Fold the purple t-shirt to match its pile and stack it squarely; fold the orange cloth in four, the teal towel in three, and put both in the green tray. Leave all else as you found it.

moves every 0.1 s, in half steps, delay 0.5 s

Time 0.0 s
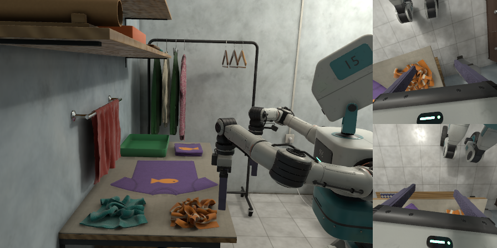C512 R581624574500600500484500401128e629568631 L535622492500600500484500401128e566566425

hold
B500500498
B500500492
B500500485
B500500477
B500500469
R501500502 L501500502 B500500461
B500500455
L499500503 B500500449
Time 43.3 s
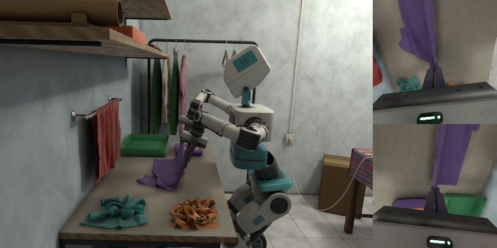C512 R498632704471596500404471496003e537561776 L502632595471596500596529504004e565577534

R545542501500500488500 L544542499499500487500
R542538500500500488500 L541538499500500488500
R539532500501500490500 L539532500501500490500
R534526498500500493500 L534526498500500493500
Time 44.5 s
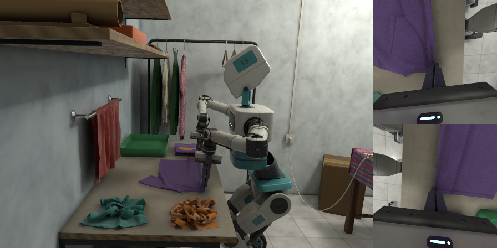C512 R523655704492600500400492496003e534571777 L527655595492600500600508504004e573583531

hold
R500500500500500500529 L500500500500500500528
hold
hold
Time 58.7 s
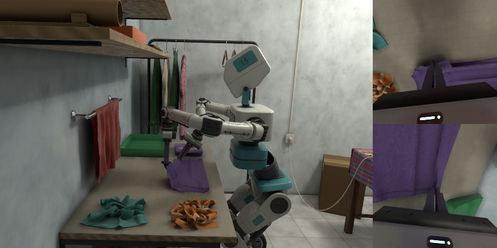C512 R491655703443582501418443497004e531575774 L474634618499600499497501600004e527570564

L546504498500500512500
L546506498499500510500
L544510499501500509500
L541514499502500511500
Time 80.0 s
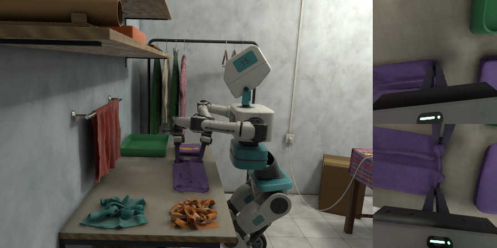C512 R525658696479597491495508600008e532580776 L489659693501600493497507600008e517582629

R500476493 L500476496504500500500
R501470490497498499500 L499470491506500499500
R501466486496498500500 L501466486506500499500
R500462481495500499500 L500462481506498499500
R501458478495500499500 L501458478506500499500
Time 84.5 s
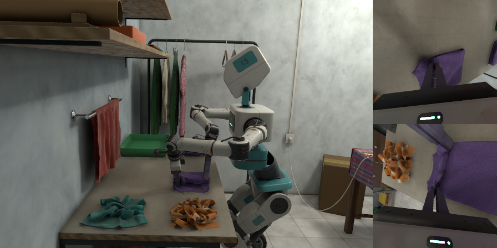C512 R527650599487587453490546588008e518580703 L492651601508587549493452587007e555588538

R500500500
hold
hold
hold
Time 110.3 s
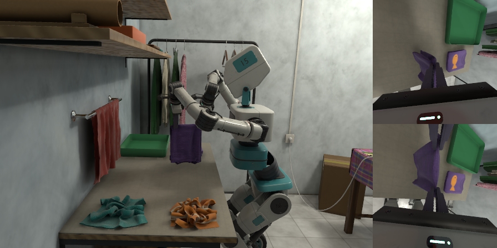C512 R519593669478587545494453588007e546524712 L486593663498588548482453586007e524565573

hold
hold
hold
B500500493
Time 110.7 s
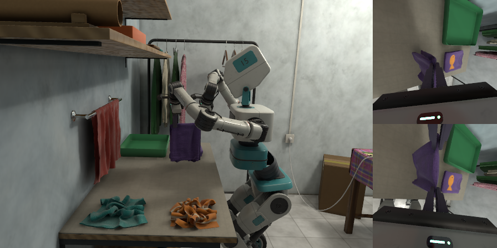C512 R518593672477586547494451587007e546523713 L485593666498587550482451585007e523565574

B500500479
L501500502 B500500462
B500500448
R501500502 B500500438
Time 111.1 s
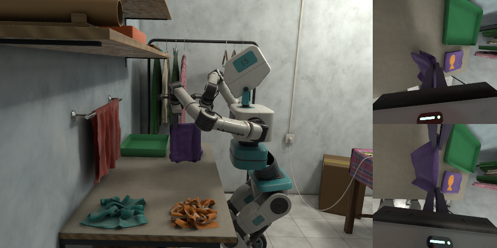C512 R518593672477585547494451587007e546523713 L485593666498587550482451585007e523565574

R501500502 L499498503 B500500433
B500500434
B500500440
B500500450
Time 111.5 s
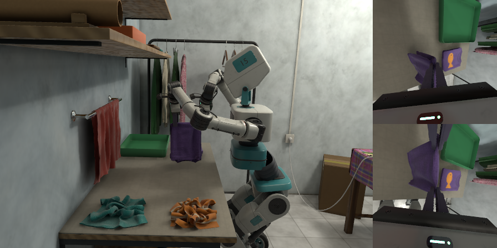C512 R519593680482585549503451587007e551523719 L486593678503587550491451587007e514565583

B500500465
L501500497 B500500482
hold
R499500498 L498500497
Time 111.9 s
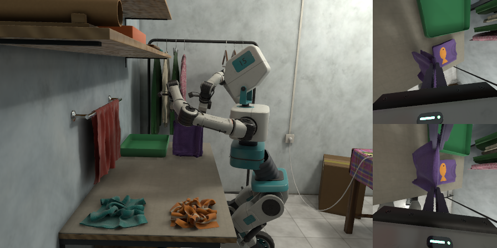C512 R524593697492586551520451585007e563523728 L490593701513587548508451587007e499565603

R499500498
hold
hold
hold
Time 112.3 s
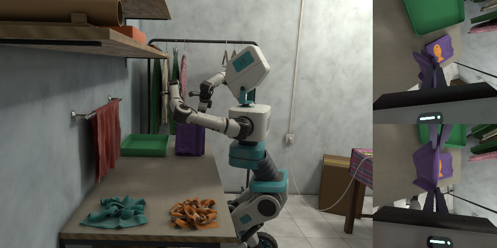C512 R526593702496585552526451583007e567523731 L493593709516587547514451586007e495565610

hold
hold
hold
hold
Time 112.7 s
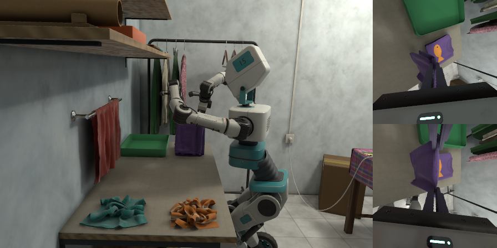C512 R526593702496585552525451583007e567523731 L493593708516587547514451586007e495565609

hold
hold
hold
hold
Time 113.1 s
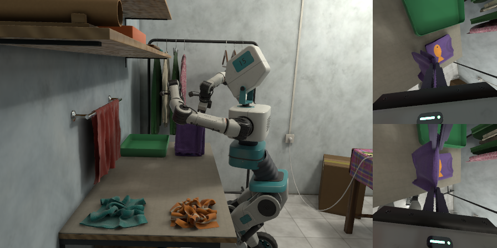C512 R526593702496585552525451583007e567523731 L493593708516587547514451586007e495565609

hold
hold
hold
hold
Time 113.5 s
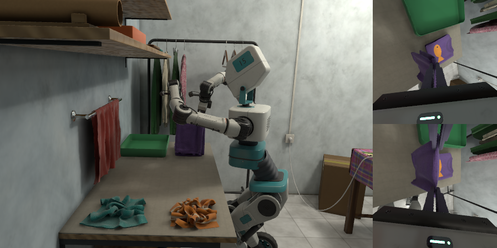C512 R526593702496585552525451583007e567523731 L493593708516587547514451586007e495565609

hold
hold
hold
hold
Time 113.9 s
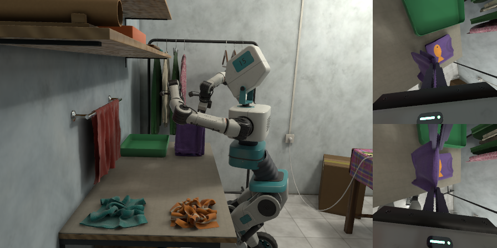C512 R526593702496585552525451583007e567523731 L493593708516587547514451586007e495565609

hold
R500498507 L499500505
R499498514 L498498513503498501500
R499498522500498500500 L498498520
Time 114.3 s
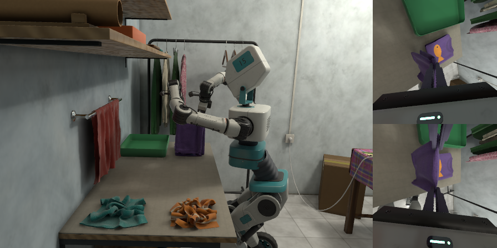C512 R526593702496585552525451583007e567523731 L493593708516587547514451586007e495565609

R499498526 L500496523504498500500
R499496533503498501500 L499496529506498499500
R498496539503498501500 L497496534506496499500
R497496546503498501500 L496496540506496499500
R498496550502498499500 L497496546507496500500
R497496558503496501500 L496496551508496502500
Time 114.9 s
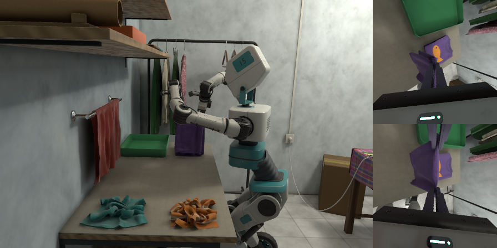C512 R526592705495585552525451584007e568523735 L492592711515586548513450585007e495565612

R498496562503496501500 L496496556510494501500
R499496564503496501500 L496496559511494498500
R497496565503496501500 L496498559511494498500
R497496565503496501500 L497498560509494499500
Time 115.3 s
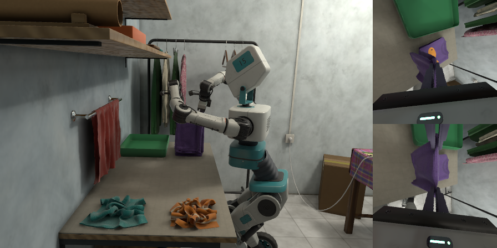C512 R525592714494585553523450583007e570523742 L492592719515584553510446583007e495565617

R500498566504496500500 L497498560510494501500
R500498566504496500500e528504542 L497498560510494501500
R498498567503496501500e530506542 L498500559512494500500
R498500567503496501500 L499500561512494500500
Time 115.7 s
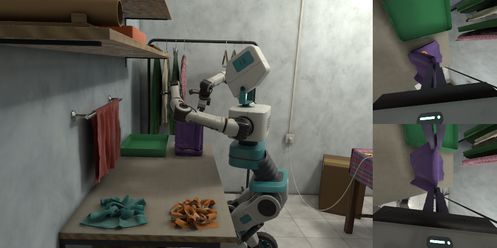C512 R525591728492584554521448583007e574523753 L491591731513580559507440580007e496566625

R500502566503496501500 L498500559511494498500
R499502564503496501500 L498500559509496499500
R500502566504496500500 L498502559510496501500
R500502566504496500500 L499504561512494500500
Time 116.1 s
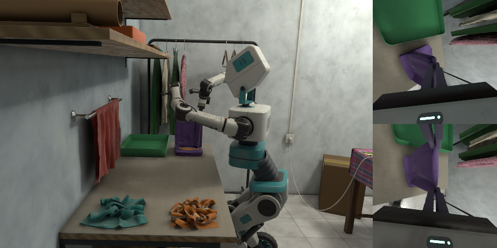C512 R524591742490583555518447583007e580525763 L490591745511576564503435576007e497567633

R499504564503496501500 L498504559511492498500
R499504564503496501500 L498504559509494499500
R499504561503496501500e529514529 L498504559510494501500
R499506557503496501500 L500506554510494501500
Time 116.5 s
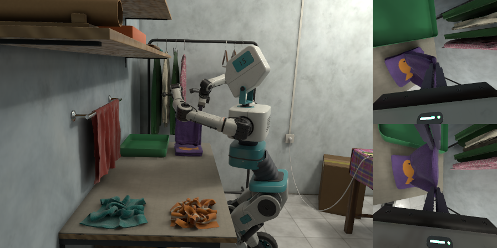C512 R524591757488582556515446583007e586528773 L490591758509571570500430571007e499568642

R500504551504496500500 L500506547509496499500
R501506544 L499506540507496500500
R500506539503498501500 L499504538507496500500
R499504533 L499502533
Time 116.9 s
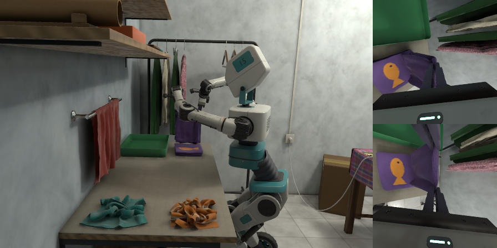C512 R524592771486581557513444582007e592532781 L490592771506566575497425566007e503570651

R500502528503498501500 L499502526504498500500
R501502521 L500502519504496500500
R500502516 L499502514
R501500509 L499502510
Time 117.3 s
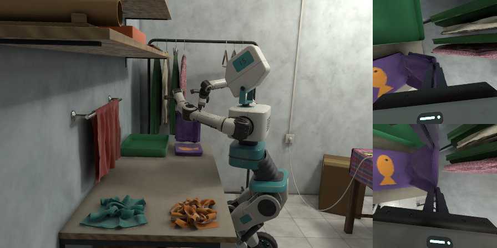C512 R524593781485580558511443581007e596536785 L490593781504561579495421562007e507572658

hold
hold
L499498498
R500500500500498500500
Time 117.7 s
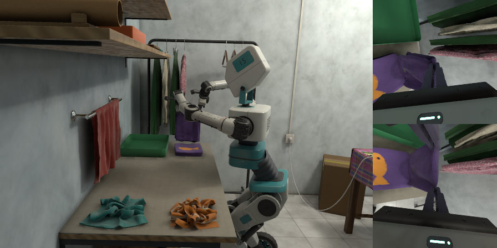C512 R524594787484579559510442581007e599538788 L490594786502559581493420559007e510572662

hold
hold
hold
hold
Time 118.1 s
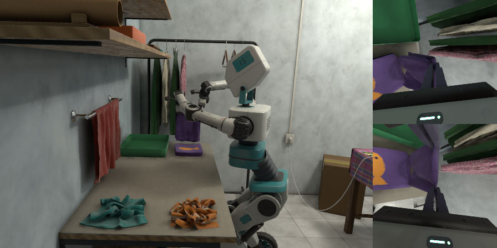C512 R524594788484579559510442581007e599538788 L490594787502559581493420559007e510572663

hold
hold
hold
hold
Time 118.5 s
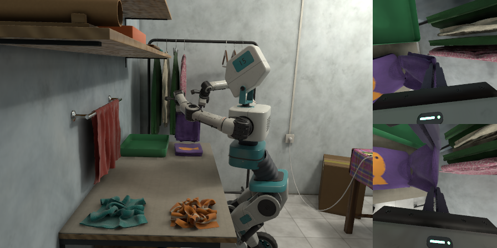C512 R524594788483579559509442581007e599538788 L490594787502559581493420559007e510572663

hold
hold
hold
R499504503 L498502501502500499500
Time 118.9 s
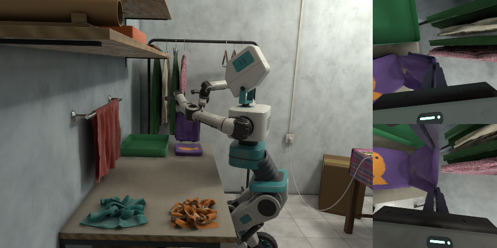C512 R524594788483579558509442581007e599538788 L490594787502559581493420559007e510572663

R499508505 L498508504
R499512505 L497514507
R499516505 L500516507
R499520505500502500500 L499520505
R499524503 L498522504
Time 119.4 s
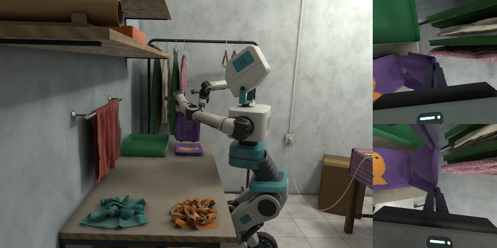C512 R524594788483579559509442581007e599539788 L490594787502559581493419559007e510572663

R501526497 L499524498
R502524492 L502524492
R501524486e492498495 L500524484
R500524481e489496493 L500524481
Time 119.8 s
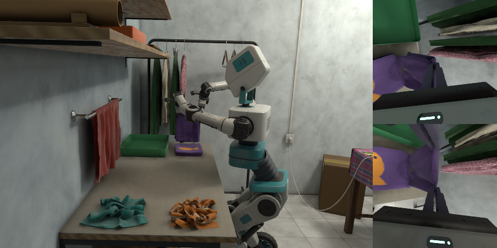C512 R523597789483579559509442581007e599540789 L490597788503559581493419559007e511574664

R502524476e487496494 L502526476
R502524473 L502524473497500499500
R500524469 L500524469
R501524467 L502526468
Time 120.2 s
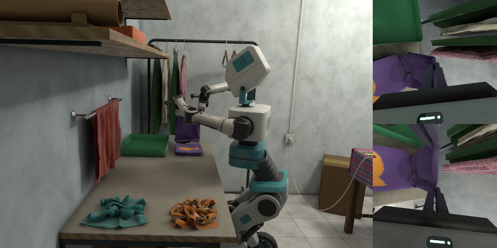C512 R524602788484579559510442581007e597541790 L490602788503559581493419559007e509577662

R501526467 L501526467497500499500
R501526467 L501526467
R501526467 L501526467497502499500
R503528466 L501528467496502500500
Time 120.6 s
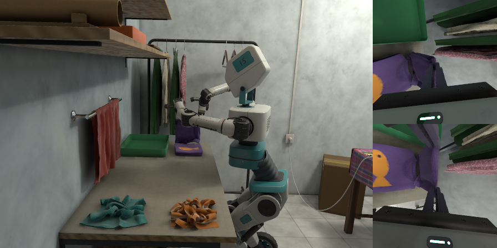C512 R524608783484579559510442581007e593540787 L490608782502559581493420559007e503580654

R503530466 L501530467496500500500
R501530467 L503530466496500500500
R501530467502500499500 L503530466
R501530467 L501530467497500499500
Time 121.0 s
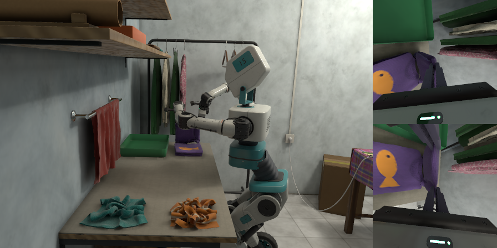C512 R524614775484579559510442581007e587540785 L490614775502560580493421560007e499582646

R501528467 L501530467495500499500
R501528467 L501528467
R501528467e467500473 L502528468496502500500
R501528467501500502500 L501528467
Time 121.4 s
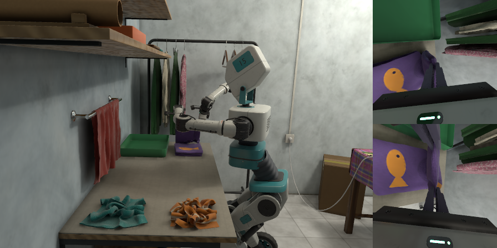C512 R524620768484579559510442581007e580540781 L491620767502563578493422563007e497584639

R502526468 L501526467496500500500
R501526467 L501526467495500499500
R501526467 L502526468
R502524468 L502526468496502500500
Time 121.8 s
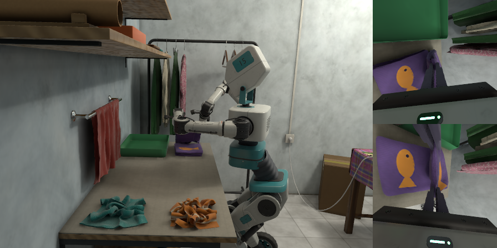C512 R525626761484579559510441580007e573541776 L491626760503565576493424565007e495586633

R502524468502500499500 L502524468496500500500
R502524468 L502524468495500499500
R502524468 L502524468495500499500
R500522469 L500524469496500500500
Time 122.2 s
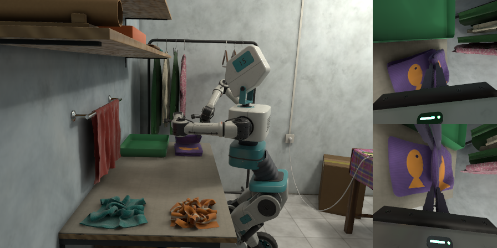C512 R525632754483578560510441580007e565543771 L491632753503567574493426567007e494588627

R500522469 L502524468496502500500
R500522469 L500522469
R501522471 L502520473496500500500
R502518473 L501520474495500499500
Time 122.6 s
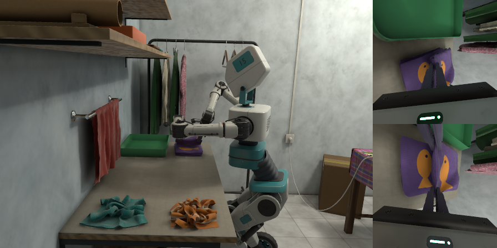C512 R525637747484578561510440580007e560545766 L492637747503569572493428569007e493589623

R503516477 L500516477
R502514480 L502514480497500499500
R501510486 L502510485
R500508488502500499500 L500508488497500499500
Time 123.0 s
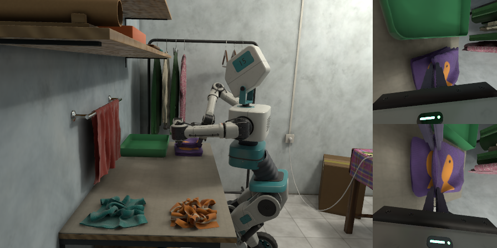C512 R525642740484578561510440580007e553549759 L492642739504571570494430571007e493591617

R499506491 L499508491497500499500
R500504493500500500500 L500506493
hold
hold
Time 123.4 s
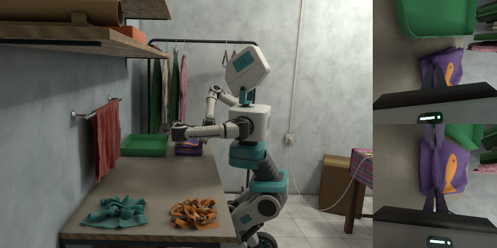C512 R526646735484578561510440579007e550551755 L492646735504573568494432573007e493592614

L499504498
hold
hold
R500502493 L500502493
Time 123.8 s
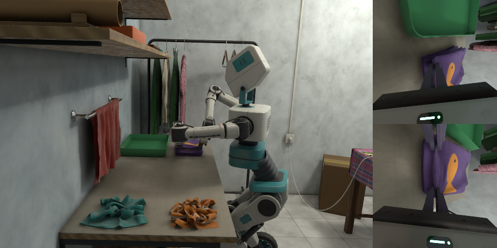C512 R526646734484577562510439579007e549552753 L492646733504573568494432573007e493592613

R502502487 L502504487
R501502483 L500504484
R500502484 L499504482
R500502484 L500502481e500490488
R501502486 L501502486
R501502490 L499504491
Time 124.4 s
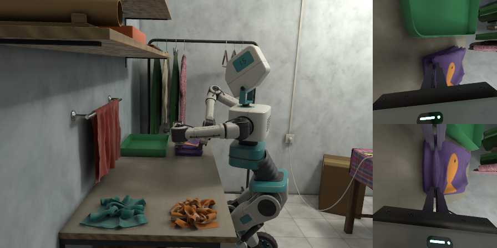C512 R526646733484577562510439579007e549552752 L492647732504573568494432573007e493592611

L500504496
hold
hold
hold
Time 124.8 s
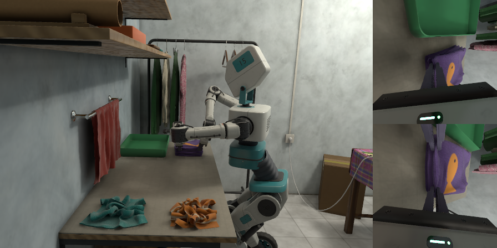C512 R526646730484577562510439579007e548552750 L492646729504573568494432573007e493591609

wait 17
R498502501497500499515
R500500504
R500498504500500500500
R502494499
R503484489
R505476478
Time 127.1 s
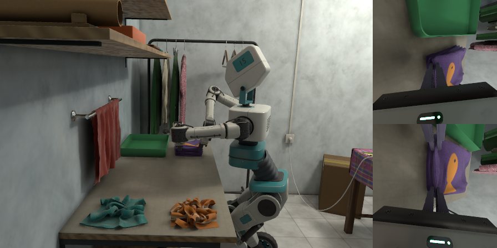C512 R526646729484577562510439579007e547552749 L492647728504573568494432573007e493591608

R507468473
R507464473498500501538
R506462482493498504500
R508462498489498504500
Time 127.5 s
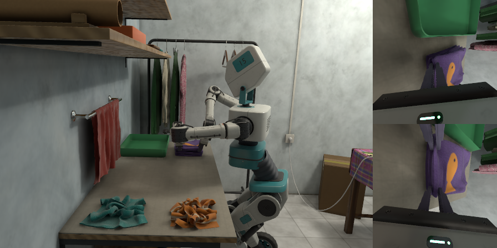C512 R526645729484577562510439579022e548551749 L492647728504573568494432573008e493591608

R507460512484496508500e541468552
R507458519482494509500e553468569
R507458526480494510500e562476579
R506458534480494510500
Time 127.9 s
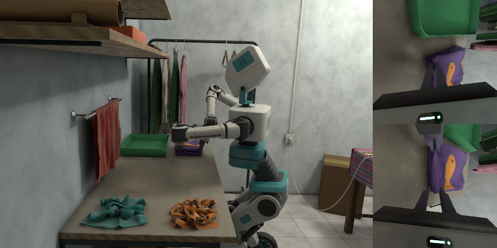C512 R528638723483578561510440580053e550547748 L492647728504573568494432573007e493591608

R506458536480494510500
R507462538480494510540
R504466542480494510540
R502470543480496510540
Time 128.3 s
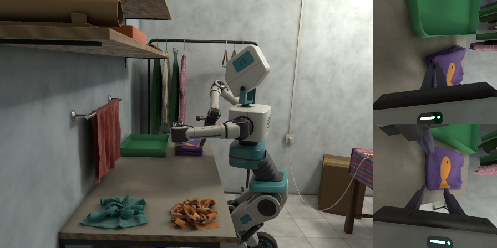C512 R529629726476583550511451587060e561541762 L492647728504573568494432573008e493591608

R503474547481496511540
R502474555483494510527
R504476561480494510500
R502480562480494510500
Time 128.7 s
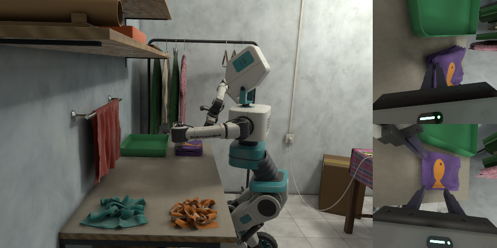C512 R531620734467588535509466594060e579542782 L492647728504573568494432573007e493591608

R501486556485496509500
R501490544490498506500
R500494523
R500498507498500501500
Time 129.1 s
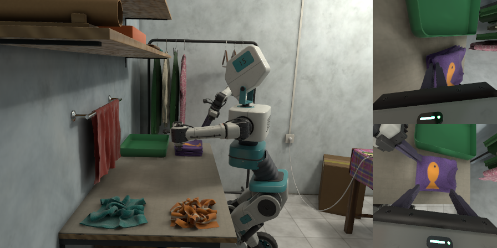C512 R531614745459589520507481598110e602554797 L492647728504573568494432573007e493591608

hold
R500500500
hold
hold
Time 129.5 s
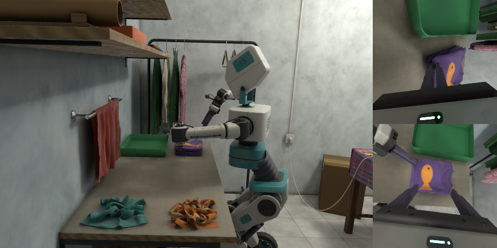C512 R532611756453588509505493600110e616564802 L492647728504573568494432573007e493591608

hold
hold
hold
hold
hold
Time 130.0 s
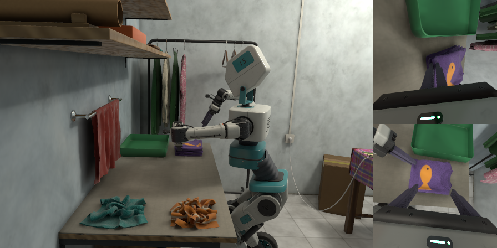C512 R532611756453588508505493600110e616564802 L492647728504573568494432573007e493591608

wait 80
L500504500498500501512
hold
hold
hold
hold
R500500500499504498500 L501498502
R499500498498508497500 L500496504
R497500495495516496500 L499492503
R498500492491522493500e476474491 L499486498500500500503
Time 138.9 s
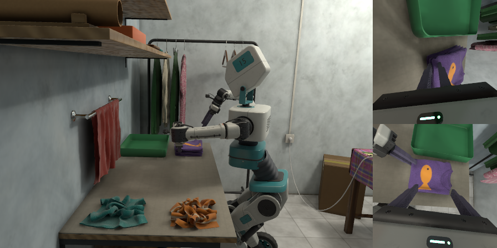C512 R532611756453588508505493600110e616564802 L492647728504574567494433574019e493591608

R497500488490526492500 L498474485
R498500485490528492500 L498462469
R498500480490528492500 L498456454497500499500
R496500477490528492500 L498454445492500498500
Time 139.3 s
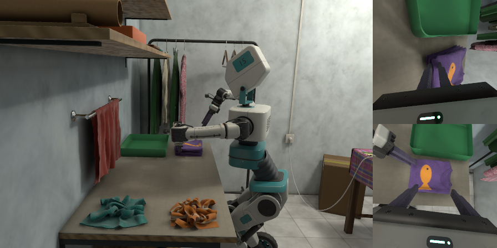C512 R531611756455589509509494599110e615563802 L492647729504574567494433574019e493591608

R493502474490530492500 L496456435487500498500
R494504471490528492460 L495458421483500499500
R494504464490528492460 L494460413480500498500
R494504459490528492460 L495466410480500498517
